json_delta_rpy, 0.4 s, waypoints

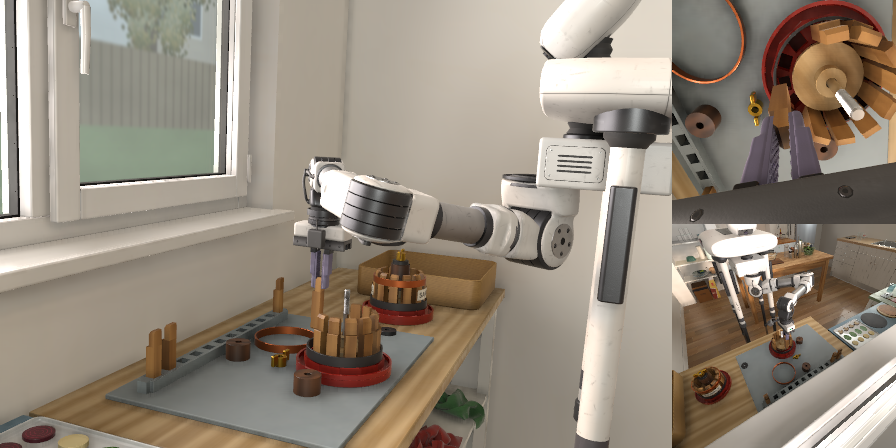R 654 -7 187, 1 0 -100, -100 -1 -1, 11. Base. Camera 147 1206 494, 36 -92 -14, -93 -37 5

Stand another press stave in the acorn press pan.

{"arm": {"position": {"x": -2.8, "y": 2.4, "z": -16.1}, "rotation": {"roll": 0.1, "pitch": 0.3, "yaw": -0.5}, "grip": 0.00}, "base": {"forward": -0.1, "left": -0.1, "turn_left": 0.0}}
